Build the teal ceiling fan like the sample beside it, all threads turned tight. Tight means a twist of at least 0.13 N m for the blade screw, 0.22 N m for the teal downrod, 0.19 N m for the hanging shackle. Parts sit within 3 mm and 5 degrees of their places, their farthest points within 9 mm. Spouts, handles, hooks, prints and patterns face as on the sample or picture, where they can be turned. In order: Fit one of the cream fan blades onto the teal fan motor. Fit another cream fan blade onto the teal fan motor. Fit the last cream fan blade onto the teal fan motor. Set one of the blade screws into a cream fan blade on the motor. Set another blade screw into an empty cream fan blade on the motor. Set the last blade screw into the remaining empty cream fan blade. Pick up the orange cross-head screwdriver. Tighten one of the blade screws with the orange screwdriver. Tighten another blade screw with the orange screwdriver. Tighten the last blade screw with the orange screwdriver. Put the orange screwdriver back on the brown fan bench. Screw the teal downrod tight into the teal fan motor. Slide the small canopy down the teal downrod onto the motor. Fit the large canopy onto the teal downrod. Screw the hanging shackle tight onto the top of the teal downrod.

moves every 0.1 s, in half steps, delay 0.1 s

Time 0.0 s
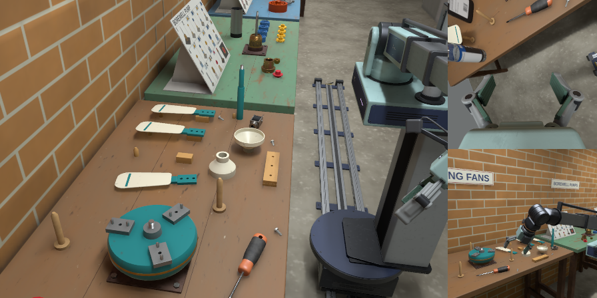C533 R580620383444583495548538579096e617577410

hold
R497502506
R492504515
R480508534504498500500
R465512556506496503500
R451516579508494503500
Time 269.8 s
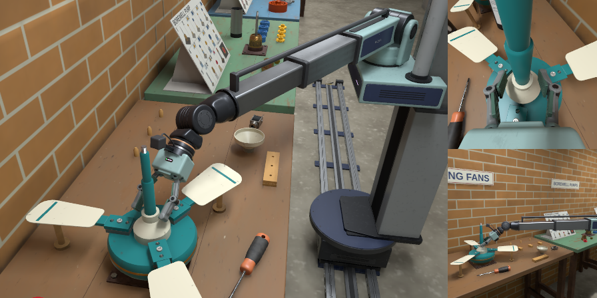C533 R464647412462556426411500546058e503615472

R516464530
R524450546
R538446567
R549454589502498498500
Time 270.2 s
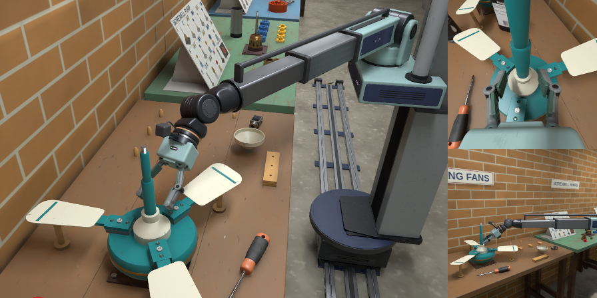C533 R467641418462555426411500546058e506611477

R559468606504496497500
R564478615504496497500
R569486618504496497500
R571494618504494497500
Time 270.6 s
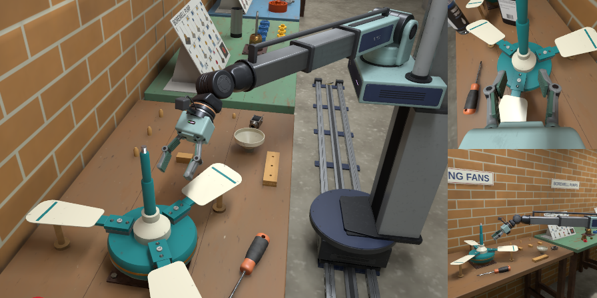C533 R477636436464558426410501544058e514604493

R569498620505494495500
R569500620505494495500
R569502620505496495500
R571504618504496497500
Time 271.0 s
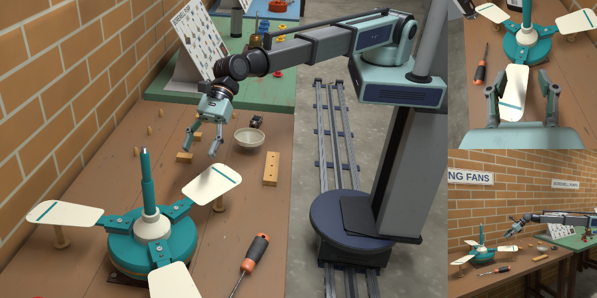C533 R489635456468560427409502541058e525602512

R569506620504496497500
R571508618505494495500
R571508620505494495500
R571510620505494495500
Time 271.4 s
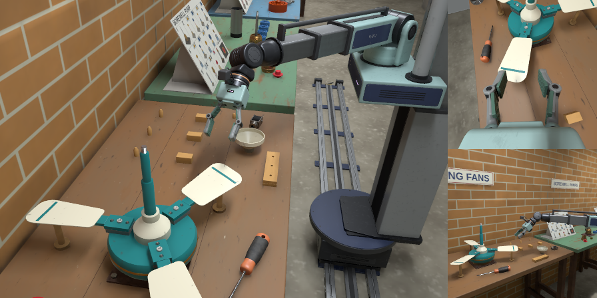C533 R501636477472563428408503539058e536602531

R571512618505494495500
R571516618507496495500
R569518618506496497500
R569520618506494497500
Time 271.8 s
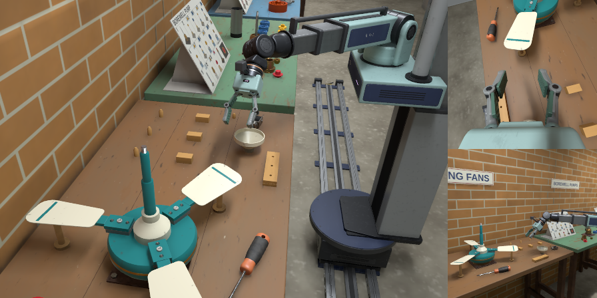C533 R514638497475566429407505536058e546602550

R572524616505494495500
R570528616505494495500
R570536614505496495500
R567544607504496497500
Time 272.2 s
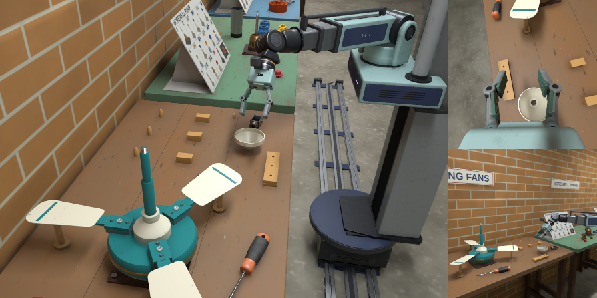C533 R526642518479568430406506533058e557604568

R557556588504496497500
R544562562504496497500
R526556534
R513544512
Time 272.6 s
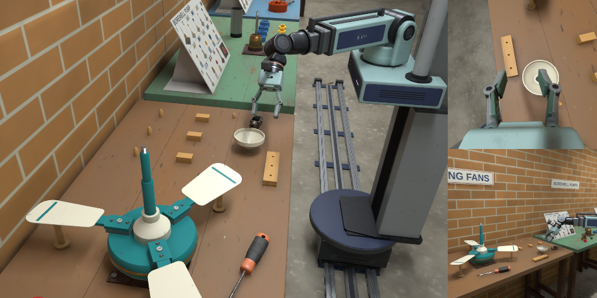C533 R535652532482570431405507531058e567610582

R504526501
hold
hold
hold
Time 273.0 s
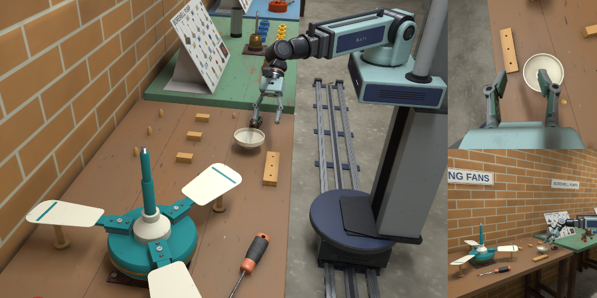C533 R536656532483570431405507531058e568615583

R499508496500500500471
R497516494
R496532487
R494544483
R495550479
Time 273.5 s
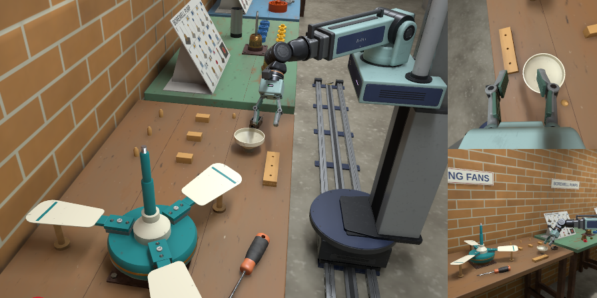C533 R536659532483570431405507531045e567617583

R495550479
R496540483
R497530490
hold
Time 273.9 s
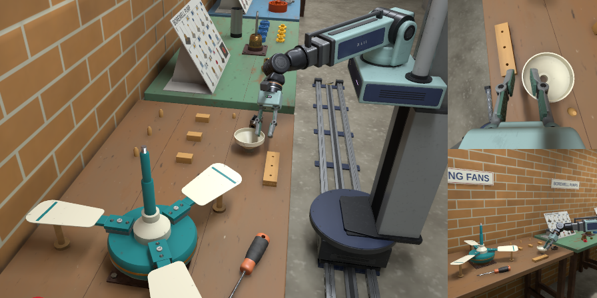C533 R535667528483570431405507531029e566623579

hold
R500502500
hold
hold
R500500500500500500472
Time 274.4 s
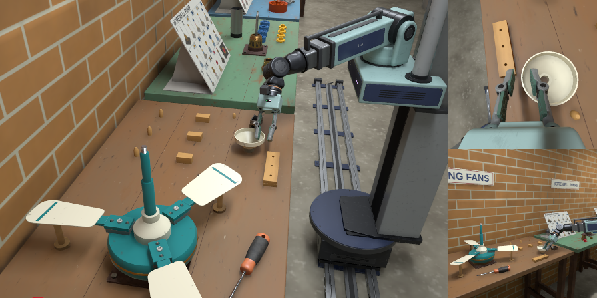C533 R535669527483570431405507531029e566625579

hold
hold
hold
hold
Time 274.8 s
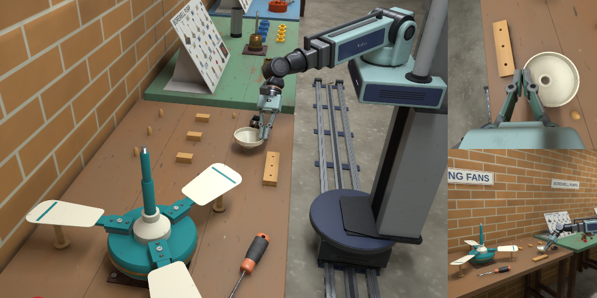C533 R535669527483570431405507531002e566625579

hold
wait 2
R500488500
R500474500
R500444498
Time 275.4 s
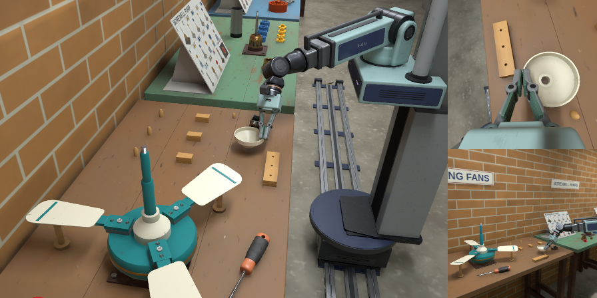C533 R534668527483570431405507531002e566625579

R499418496
R495392491
R494376487500500498500
R490366481
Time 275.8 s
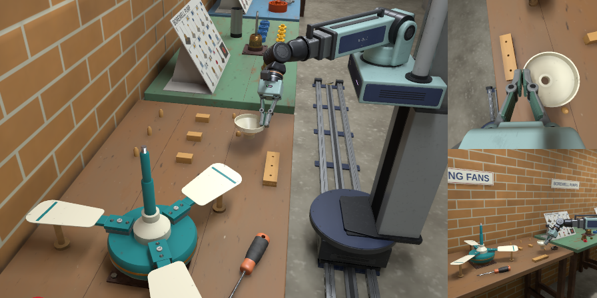C533 R534654527483571431405507531002e566615578

R487364472
R481364463
R476368454498498498500
R471372444
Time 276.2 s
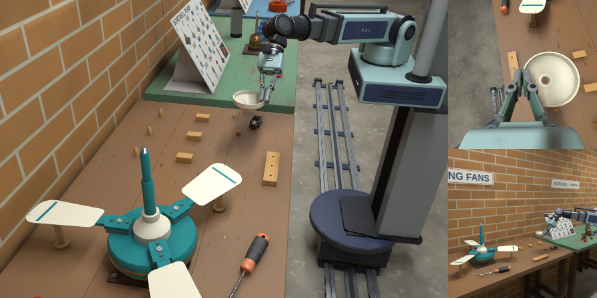C533 R532630522483571432405508531002e563596574

R466378435
R463386425
R458394418
R454402407500500498500
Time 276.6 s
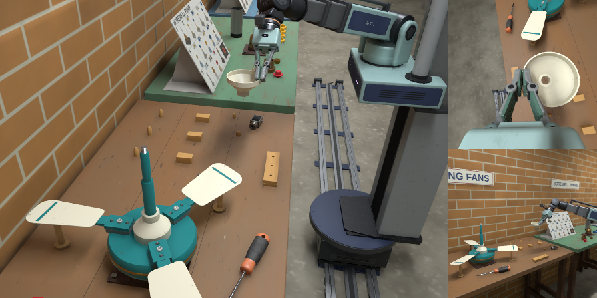C533 R526610511485571431405509531002e556578565

R450410401
R447420396
R446428390
R444436388
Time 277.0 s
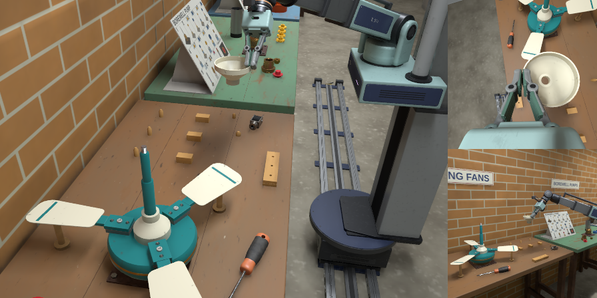C533 R518595494485572432405510531002e546563549

R443442384498498500500
R441450381498498498500
R439456379
R439464377500500498500
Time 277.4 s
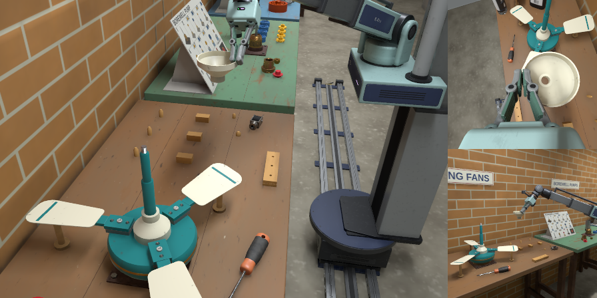C533 R508585474486571431405511530002e535554531

R437468377
R438474375
R438478375
R438484375
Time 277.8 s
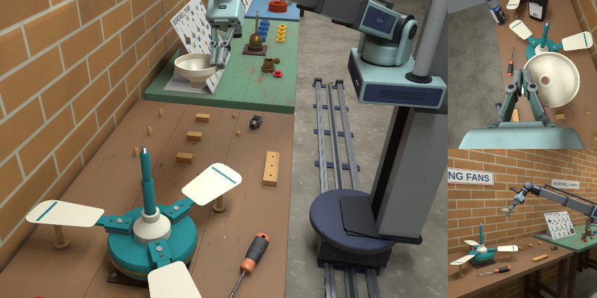C533 R497580453487572432405511530002e523547510

R438488373500500498500
R436496373
R436504373
R438514375
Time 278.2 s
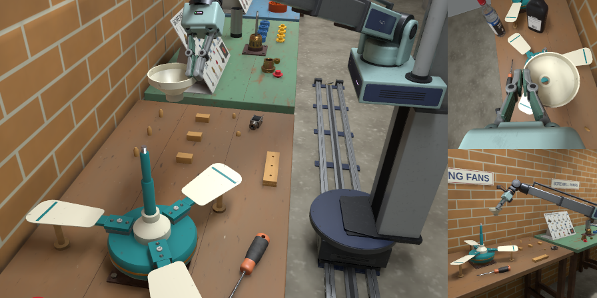C533 R486578431488572432405512530002e511544489

R443522382498500500500
R452538405
R465550431
R481550461500500500500
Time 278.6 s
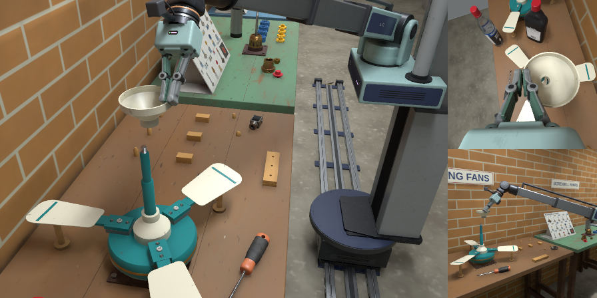C533 R477583412488572432405513530002e501547470

R492540483
R499526496
hold
hold
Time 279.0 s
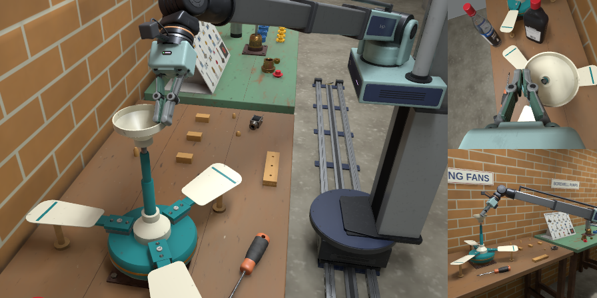C533 R475589408488572432405513530002e498554465

hold
R502506502498500502500
R502510502498500504500
R502518502498500504500
R502520500
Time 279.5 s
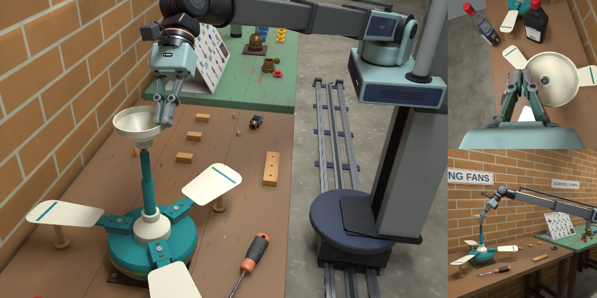C533 R475590409487571431405512530002e499555465

R500522500498500502500
R500518500
R500512500
hold
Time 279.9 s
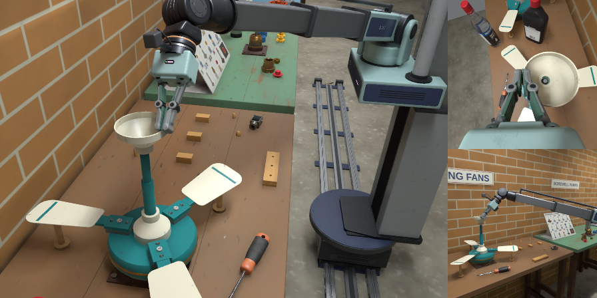C533 R475593409487570430405511530002e500559466

R500502500
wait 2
R500504502
R500506502502500502500
R500510502
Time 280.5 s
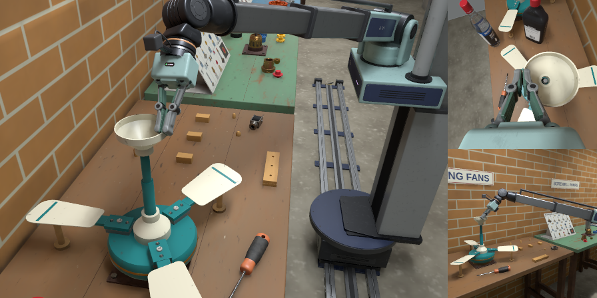C533 R475594409487570430405511530002e500560466

R500510500
hold
hold
hold
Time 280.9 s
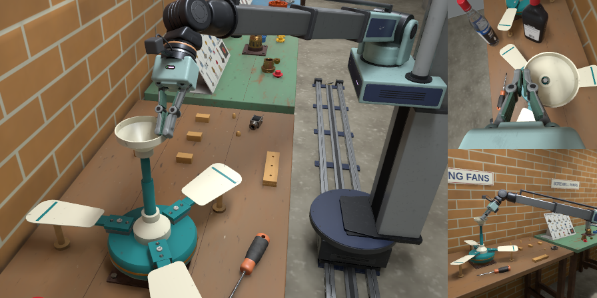C533 R475596409486571431405510530002e500561466

R500510500
R500520500
R500528500
R498530500
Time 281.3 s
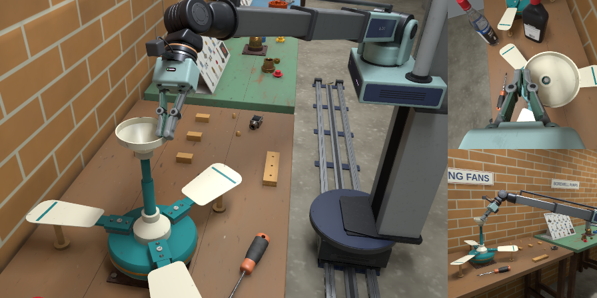C533 R475597409486570430405510529002e500562466

R498524502
hold
hold
hold
